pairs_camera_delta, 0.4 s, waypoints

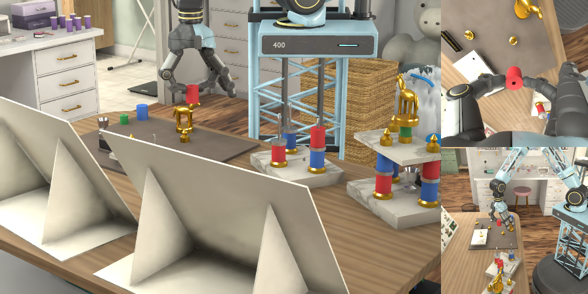R -71 -141 1864, 1 94 34, 95 -12 30, 27, tips 0 -27 158, 30 102 174, 0 24 159, -30 95 176. Camera 659, -2 -94 -34

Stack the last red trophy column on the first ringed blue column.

position x=+141 y=-11 z=-63 rotation rx=-0.1 ry=+0.0 rz=-0.3 grip=-15 thumb thumb_x=+0 thumb_y=+8 thumb_z=-3 index index_x=+0 index_y=+6 index_z=-4 middle middle_x=+0 middle_y=-13 middle_z=-5 ring ring_x=+0 ring_y=+0 ring_z=+0
